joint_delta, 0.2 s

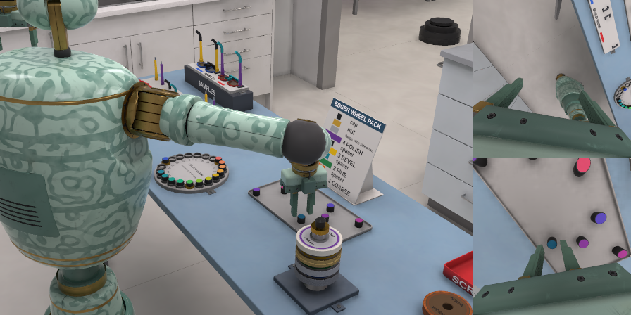R joints 67 90 -88 110 103 -77 5, 328 -482 42, 0 0 -100, 63 -77 0, 32. L joints 156 74 -134 95 153 -131 77, 394 483 336, 0 0 -100, 23 -97 0, 110. Torso joints 386. Base. Camera -941 -879 911, 80 37 -47, 42 -91 0

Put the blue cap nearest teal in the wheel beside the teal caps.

R487490492488484524492500 B500500500
